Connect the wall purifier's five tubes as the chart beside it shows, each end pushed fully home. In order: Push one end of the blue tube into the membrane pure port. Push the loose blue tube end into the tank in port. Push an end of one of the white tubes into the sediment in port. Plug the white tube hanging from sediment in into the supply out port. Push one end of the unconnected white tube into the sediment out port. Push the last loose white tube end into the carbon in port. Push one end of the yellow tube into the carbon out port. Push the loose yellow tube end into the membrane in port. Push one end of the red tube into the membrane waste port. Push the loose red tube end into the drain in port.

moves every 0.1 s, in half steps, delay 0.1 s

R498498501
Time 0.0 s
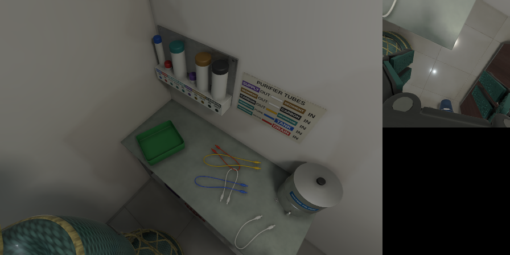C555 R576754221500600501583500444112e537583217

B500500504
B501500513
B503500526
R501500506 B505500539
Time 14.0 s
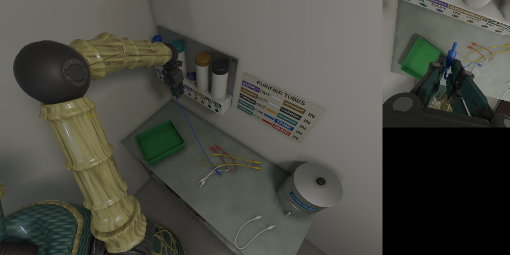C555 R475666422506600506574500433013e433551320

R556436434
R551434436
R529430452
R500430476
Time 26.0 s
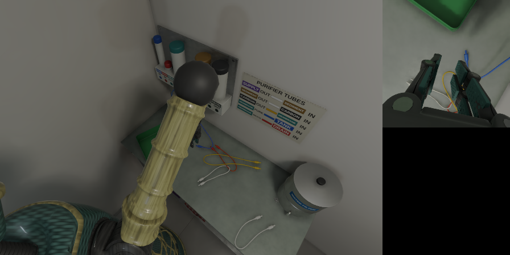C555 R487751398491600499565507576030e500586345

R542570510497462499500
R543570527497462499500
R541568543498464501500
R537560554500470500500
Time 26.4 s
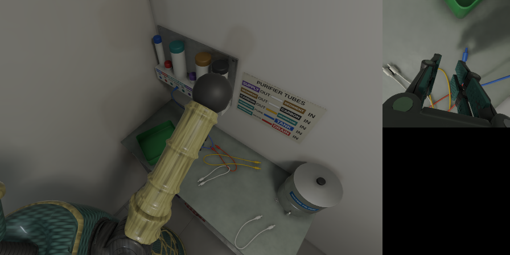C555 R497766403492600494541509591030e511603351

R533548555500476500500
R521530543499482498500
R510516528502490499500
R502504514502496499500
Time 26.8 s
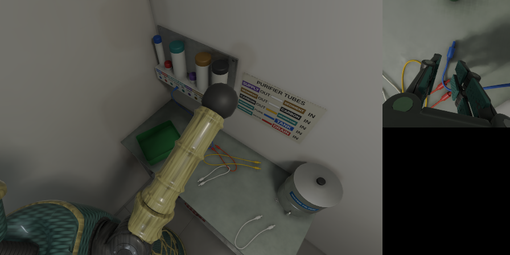C555 R502774413493599493528509595030e515614355

hold
hold
hold
hold
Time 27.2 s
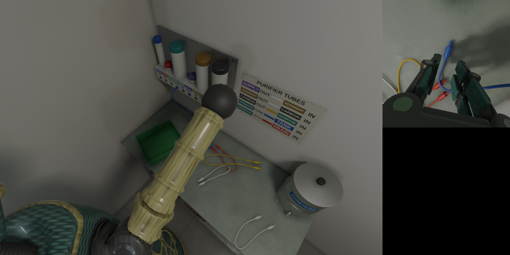C555 R502774413493600493528509596030e514614355

hold
R497506499500502500500
R497516497
R498532495500504500500
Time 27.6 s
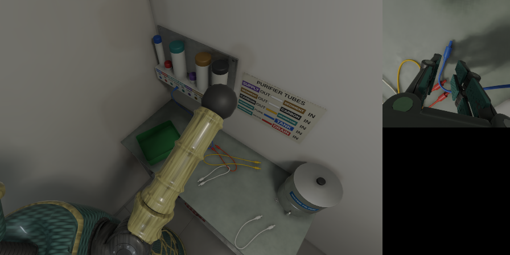C555 R502776413493600493529509595030e514615356

R497542493501506502500
R497542493
R495536493
R496528495
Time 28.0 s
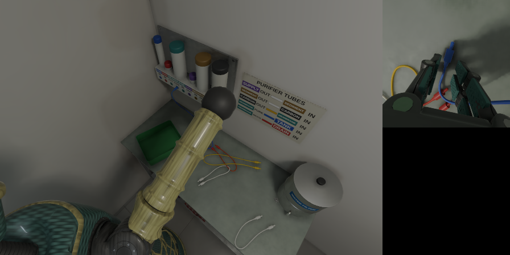C555 R501784412492599493531509595030e514621359

R497518497
R497508497
hold
hold
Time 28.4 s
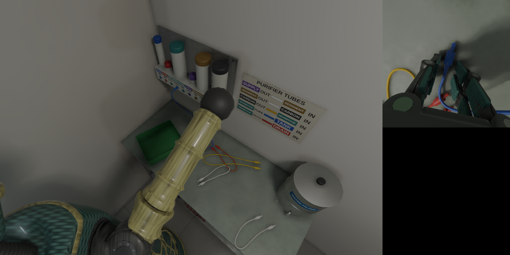C555 R501786412493600494531508595030e514622360

R497506497500500500469
hold
hold
hold
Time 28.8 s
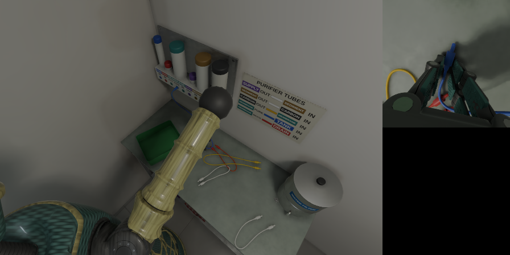C555 R501786412494600494531508595013e513622361

R499504498
hold
R499502498
R499492498
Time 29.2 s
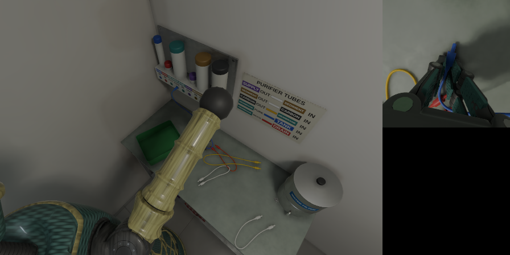C555 R501787412493600494531508595013e513622361

R497478497498502501500
R489452496500508500500
R480434494500516500500
R466436493500524500500
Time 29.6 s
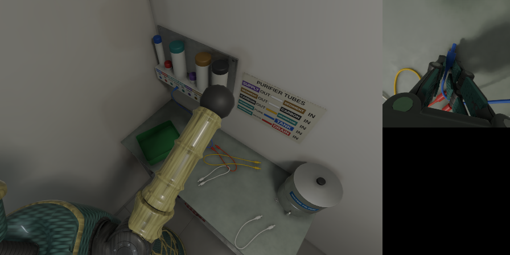C555 R499778411492600494537508593013e512615358

R456448493502532499500
R450454496502538499500
R448454501502538499500
R447452504500538500500
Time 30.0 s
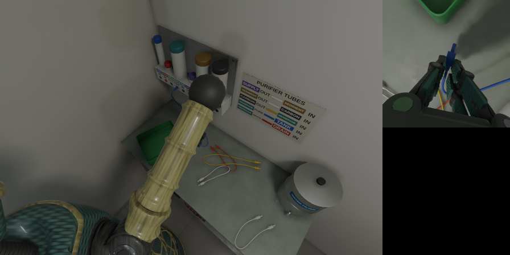C555 R489767410492600498560507580013e502603357

R447450508502538499500
R445448513502538499500
R445448520502536499500
R444446527502536499500
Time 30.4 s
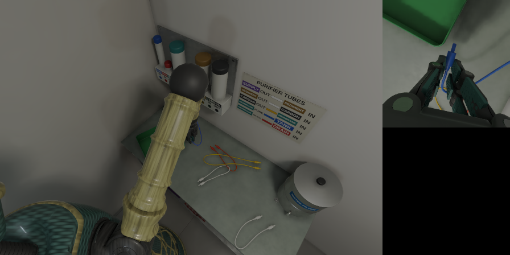C555 R477756412492600502580505560013e488592357

R442444532502538499500
R441442539502538499500
R440442546502538499500
R439440555502538499500
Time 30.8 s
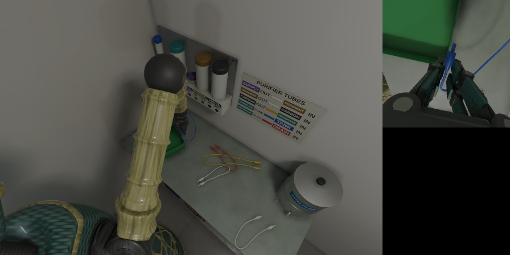C555 R465744421494600505594504535013e472583357

R440438562500536500500
R439438566500536500500
R439440570502538499500
R440442572502538499500
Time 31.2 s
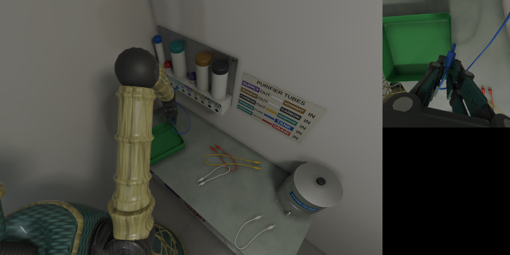C555 R452731434496600507600504507013e453579357

R441442574502536499500
R444446577501536497500
R447448578501538497500
R448450580501538497500
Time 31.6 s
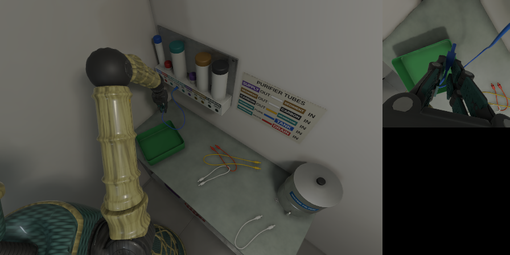C555 R439719451499600507598502479013e434580359

R449450582502538499500
R449450584502538499500
R452454585501538497500
R453456586501536497500
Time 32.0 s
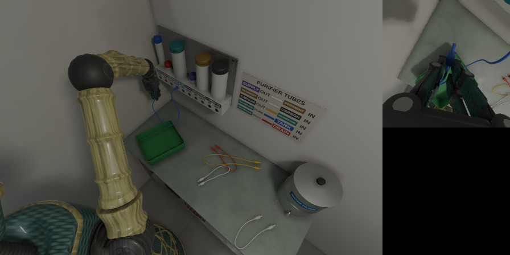C555 R428708468503600507588501452013e419587363

R456462585501534497500
R471480578502530499500
R490504568502522499500
R504518544502512499500
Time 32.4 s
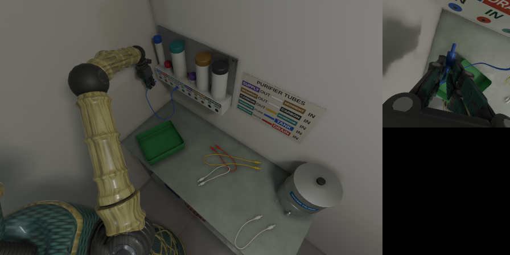C555 R422704485506600506575499434013e412600371

R510520524
R508510508
hold
hold
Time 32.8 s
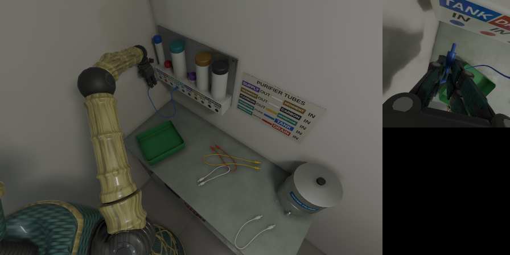C555 R423706488506600507574500433013e413604373

hold
R504502509
R508502518
R514502527
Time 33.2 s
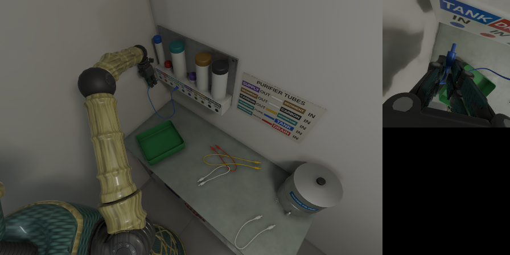C555 R424707490506600507574500433013e414606375

R519502529
R520500526
R519498522
R516500517
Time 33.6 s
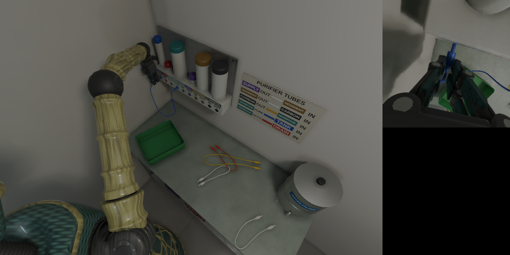C555 R428707496506600506574500433013e418611378

R517498519
R519498522
R520500522
R519500522
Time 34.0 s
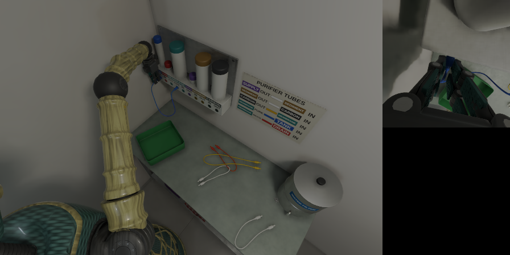C555 R429707497505600505574499432013e421615381

hold
hold
hold
R505500507
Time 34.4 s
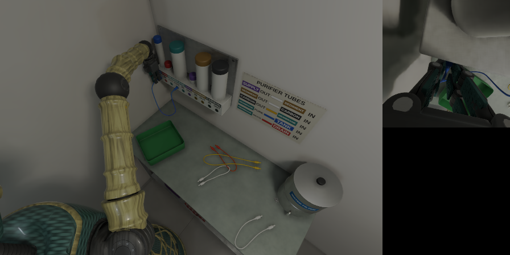C555 R429707498505600504574499432013e421615381

R500500500
R499500498
hold
R499500498502500499500
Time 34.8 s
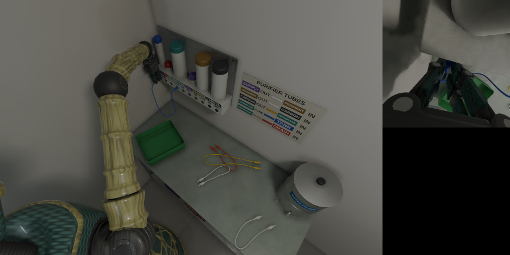C555 R429707498505600506574500433013e420613380

R497498499
R497498499500500500517
R498498501
hold
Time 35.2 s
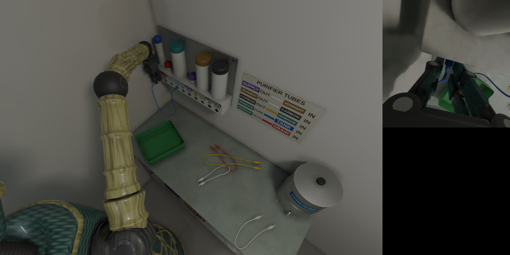C555 R429707498505600506574500433030e420613380

R498490496
R495480489
R491468469502494499500
R493464449500486500500
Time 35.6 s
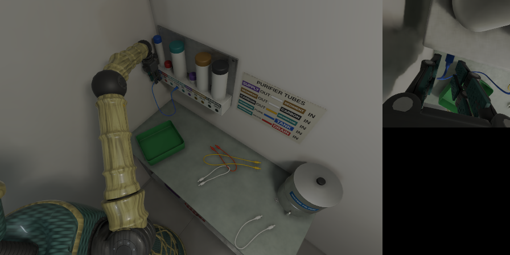C555 R428704495505600507575500434030e419608377

R504484430500476500500
R519514419500466500500
R526530416498462501500e517436460
R527532418498462501500e523444464
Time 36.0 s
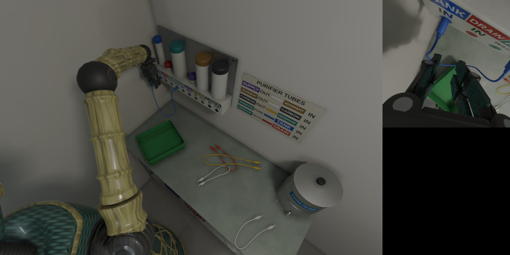C555 R431704479504600508588501453030e421592368

R523530418497464499500e533450466
R523528418497464499500e541454469
R525528419498462501500
R528532420498462501500
